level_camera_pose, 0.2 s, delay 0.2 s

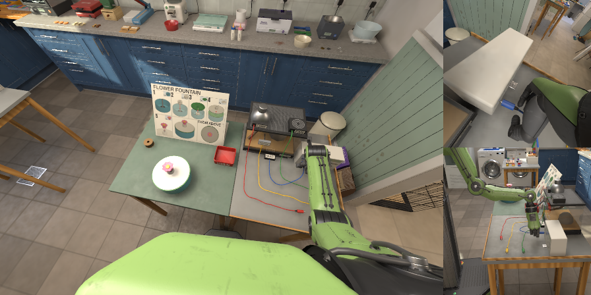R 414 761 354, -29 94 20, 93 32 -19, 11, tips 18 29 107, 17 65 108, 7 44 74, -10 40 66. Base. Camera 798, 0 84 54, 100 0 0
R604690339471594520593532481011t500500500i500500500m500500500r500500500 B500500500

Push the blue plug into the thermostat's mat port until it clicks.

R604693339471594520593533481011t500499500
